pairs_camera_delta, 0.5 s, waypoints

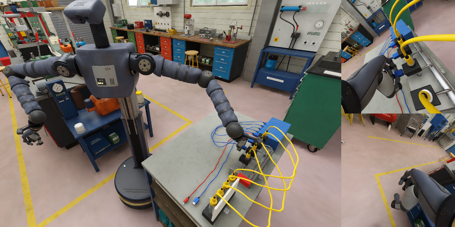R -828 197 958, 7 87 49, -99 1 13, 17, tips 17 25 106, 17 69 108, 6 43 74, -10 40 66, -21 40 59. L 391 194 861, 12 84 53, -66 47 -59, 0, tips 15 -36 106, 18 -64 109, 6 -31 87, -10 -43 56, -22 -41 51. Base. Camera 807, -4 -81 -59

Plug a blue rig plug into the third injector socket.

R: position x=+1 y=+1 z=-1 rotation rx=+0.1 ry=+0.0 rz=+0.0 thumb thumb_x=+0 thumb_y=+0 thumb_z=+0 index index_x=+0 index_y=+0 index_z=+0 middle middle_x=+0 middle_y=+0 middle_z=+0 ring ring_x=+0 ring_y=+0 ring_z=+0 little little_x=+0 little_y=+0 little_z=+0 | L: position x=+8 y=+6 z=-11 rotation rx=-0.3 ry=+0.2 rz=+0.1 thumb thumb_x=+7 thumb_y=-27 thumb_z=-23 index index_x=+8 index_y=+35 index_z=-29 middle middle_x=+0 middle_y=-3 middle_z=+5 ring ring_x=+0 ring_y=+0 ring_z=+0 little little_x=+0 little_y=+0 little_z=+0 | base forward=+0 left=+0 turn_left=+0.0
